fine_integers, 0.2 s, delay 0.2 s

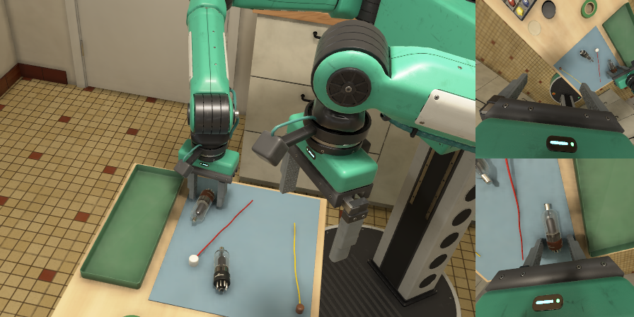R 598 -26 20, -1 0 -100, 72 -69 -1, 50. L 616 320 312, 0 0 -100, 0 -100 0, 110. Camera 916 653 755, -38 -67 -64, -90 43 8
59790,-2649,2006,-28859,-12356,148,5001,61564,31986,31181,31404,-10,-29,11000

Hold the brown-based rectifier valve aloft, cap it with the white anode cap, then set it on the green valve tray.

59737,-2646,1618,-28899,-12375,107,829,61550,31990,31189,31414,-8,-9,11000
